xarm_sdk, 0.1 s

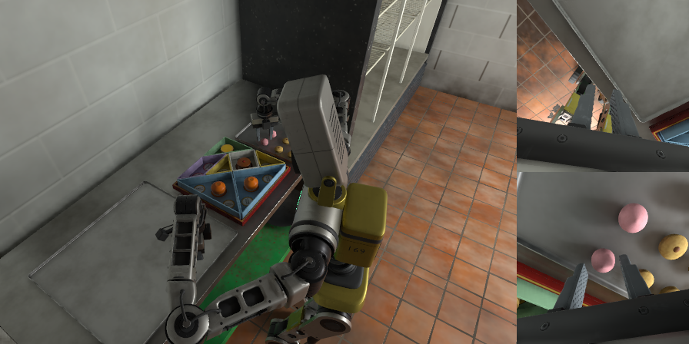R 363 -501 45, 0 0 -100, -88 -47 0, 44. L 369 170 132, 0 0 -100, 43 -90 0, 22. Base. Camera 23 664 1031, 22 -68 -70, -96 -29 -1
right.set_servo_cartesian([363.2, -501.4, 44.8, -179.7, 0.0, -61.7])
right.set_gripper_position(340)
left.set_servo_cartesian([369.3, 170.1, 131.5, 179.9, 0.2, 25.2])
left.set_gripper_position(167)
base.move(0.0, 0.0, 0.0)

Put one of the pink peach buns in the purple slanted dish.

right.set_servo_cartesian([363.2, -501.4, 31.8, -179.7, 0.0, -61.7])
left.set_servo_cartesian([369.2, 170.2, 131.5, 179.9, 0.2, 25.2])
